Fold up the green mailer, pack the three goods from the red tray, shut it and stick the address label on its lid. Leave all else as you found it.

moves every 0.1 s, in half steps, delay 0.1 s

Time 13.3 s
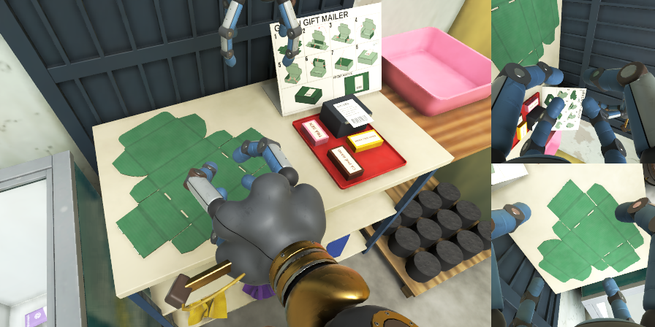C552 R504585404500600500429500430146t500417679i583500679m500583679r417500679e590509344 L492585312463540584420441492044t500532679i532500679m500468679r468500679e426517227

L491510480494504507500
L492508482496504506500
L494506487498504505500
L496504491497502503500
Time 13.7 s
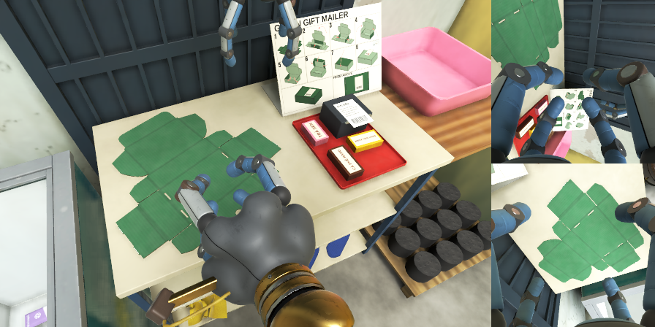C552 R504585404500600500429500430146t500417679i583500679m500583679r417500679e590509344 L489588308464540584423436497044t500532679i532500679m500468679r468500679e424514226

hold
hold
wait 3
L505498496
hold
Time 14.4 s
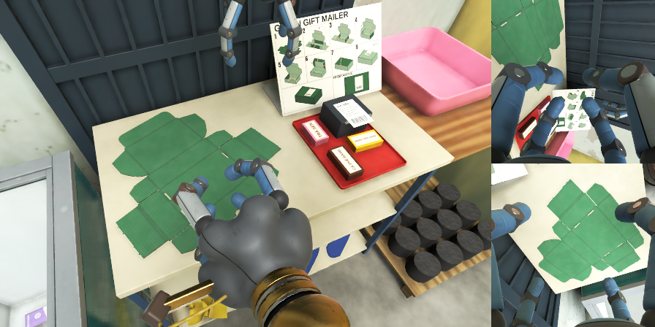C552 R504585404500600500429500430146t500417679i583500679m500583679r417500679e590509344 L489588307464541584424436498044t500532679i532500679m500468679r468500679e424513226

L503498497
hold
hold
L501500497
R503504497 L501504497
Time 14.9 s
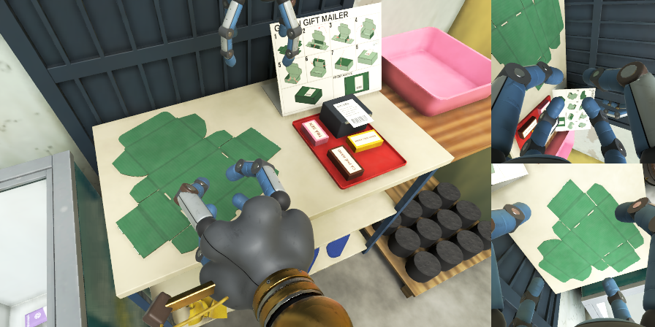C552 R504585404500600500429500430146t500417679i583500679m500583679r417500679e590509344 L489588307464541584423436498044t500532679i532500679m500468679r468500679e424513226

R503512497e488514497 L501514497e498516496
R501522497e486524498 L502522499e498526496
R501530497e486530498 L502528499e498532501
R501534497e488534497 L499534498e498534501
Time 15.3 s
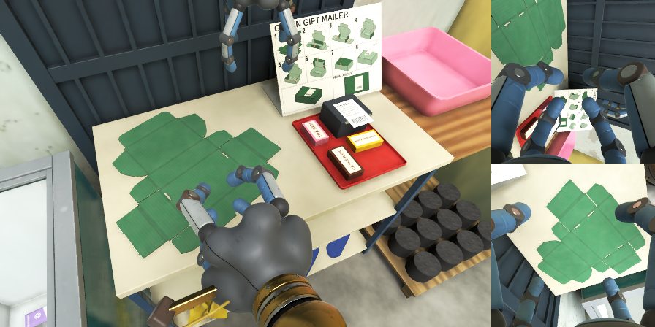C552 R504589404500600500429500430146t500417679i583500679m500583679r417500679e590512344 L489592307464541584424436498044t500532679i532500679m500468679r468500679e424517226

R503544497e488540497 L501544497e500542500
R503548497e485542496 L501550497e502546499
R503548497e485542496 L503550497e503546501
R501546497e486540498 L501546497e501544502
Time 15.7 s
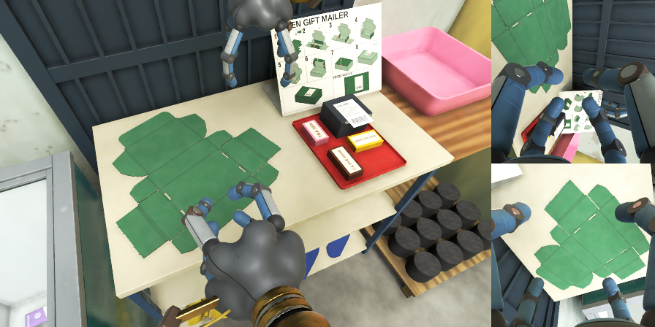C552 R504599404500600500429500430146t500417679i583500679m500583679r417500679e590522344 L489603307464541584423436498044t500532679i532500679m500468679r468500679e424527226

R501544497e486540498 L502544499e500542500
R501540497e488540497 L502542499e500542500
R503540497e488540497 L501540497e500540500
R504536498e488536499 L501538497e498538501
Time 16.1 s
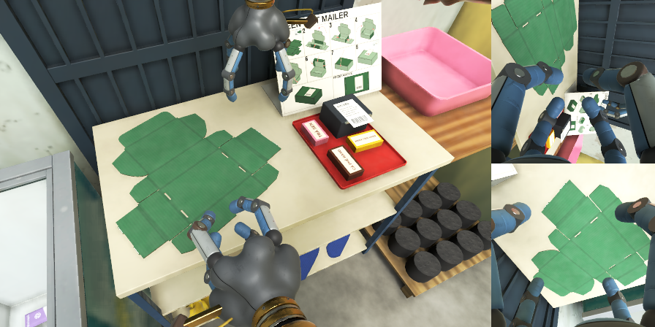C552 R504609404500600500429500430146t500417679i583500679m500583679r417500679e590532343 L489613307464541584424436498044t500532679i532500679m500468679r468500679e425537226

R504538498e488536499 L502538499e498538501
R501540497e488538497 L502540499e500540500
R501540497e488538497 L501540497e500540500
R501540497e488538497 L499540498e500540500
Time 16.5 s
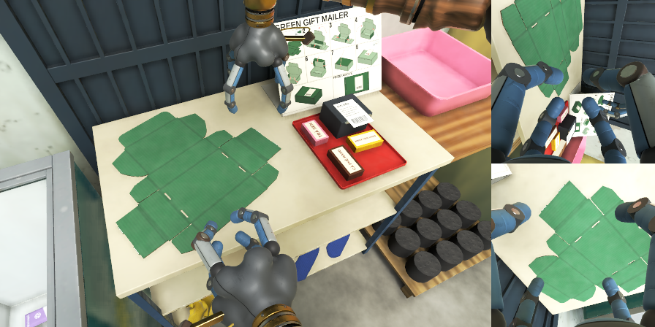C552 R504619404500600500429500430146t500417679i583500679m500583679r417500679e590541344 L489622307464541584424436498044t500532679i532500679m500468679r468500679e424546226

R503540497e488540497 L499542498e500540500
R503538497e488538497 L501540497e501538502
R501534497e488536499 L504536498e501538502
R501540497e488538497 L502540499e500540500
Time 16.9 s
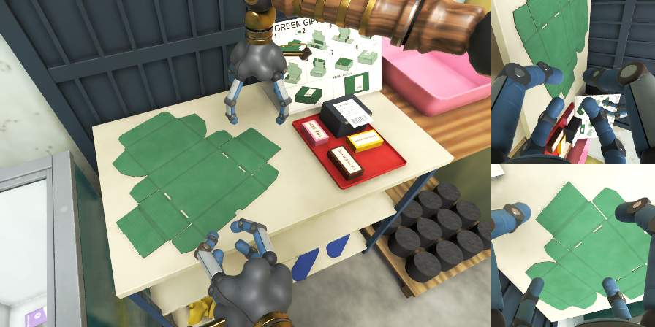C552 R504628404500600500429500430146t500417679i583500679m500583679r417500679e590550343 L489631307464541584424436498044t500532679i532500679m500468679r468500679e424555226

R501540497e488538497 L501540497e500540500
R501540497e488538499 L501540497e500540500
R503538497e488538499 L502540499e500540500
R504538498e490538498 L502538499e500538500
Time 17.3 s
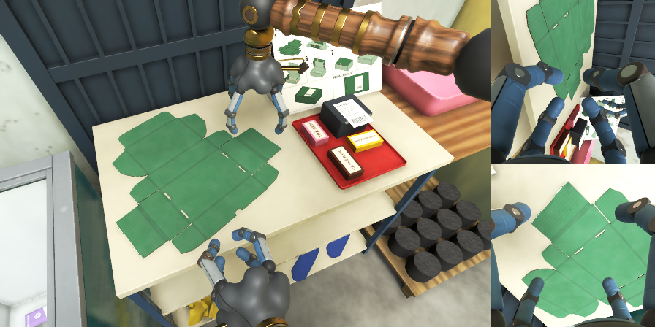C552 R504636404500600500429500430146t500417679i583500679m500583679r417500679e590559344 L489639307464541584424436498044t500532679i532500679m500468679r468500679e424564226

R502540499e488538497 L501540497e500538500
R501540497e488538497 L501540497e500540500
R501538497e488538499 L501538497e500538500
R501538497e490538498 L501540497e500540500
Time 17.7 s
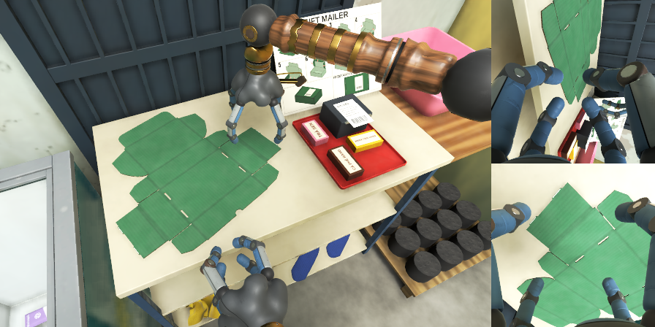C552 R504646404500600500429500430146t500417679i583500679m500583679r417500679e590569343 L489650307464541584424436498044t500532679i532500679m500468679r468500679e424574226

R503536497e490538498 L502538499e498540501
R503530497e491536500 L500532500e498536501
R502522499e491528500 L500524500e496528502
R501514497e488516499 L501514497e498518501
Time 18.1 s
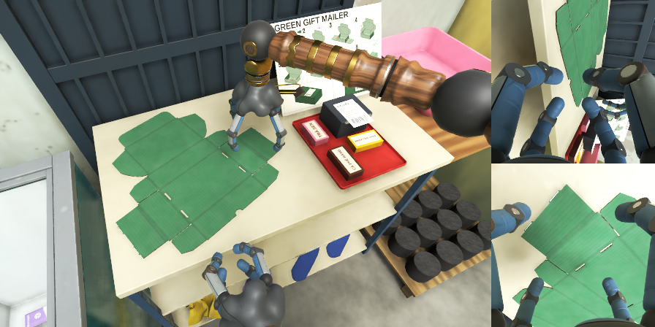C552 R504654404500600500429500430146t500417679i583500679m500583679r417500679e590578344 L489657307464541584424436498044t500532679i532500679m500468679r468500679e424582226

R501506497 L503506497
hold
hold
hold
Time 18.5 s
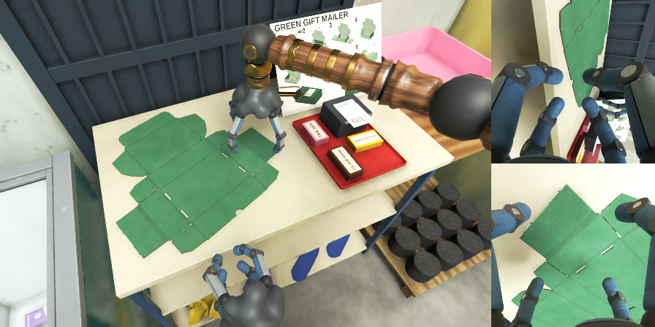C552 R504656404500600500429500430146t500417679i583500679m500583679r417500679e590580344 L489659307464541584424436498044t500532679i532500679m500468679r468500679e424585226

R505528515
R508554532
R506554528
R504540518
